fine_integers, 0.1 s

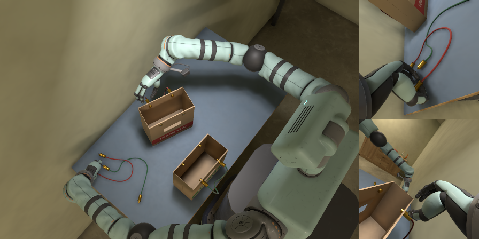R 591 33 212, -8 41 -91, 28 88 37, 32, tips 13 17 104, 18 61 105, 3 62 105. L 630 331 -2, 20 6 -98, -29 96 0, 11, tips 14 -23 90, 15 -56 91, 5 -36 62. Base. Camera 172 406 1310, 23 -31 -92, -80 -60 0
59145,3325,21227,-3901,-29111,-6110,3172,1257,1741,10422,1759,6141,10506,342,6204,10493,62995,33069,-221,-4350,29028,452,1106,1442,-2251,8999,1451,-5600,9055,532,-3634,6192,0,0,0

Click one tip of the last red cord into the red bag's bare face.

59180,3360,21182,-3902,-29101,-6114,3210,1270,1707,10427,1756,6153,10505,341,6264,10512,62948,33055,-432,-4341,29040,474,1101,1469,-2202,9011,1438,-5644,9120,533,-3635,6203,3,2,0
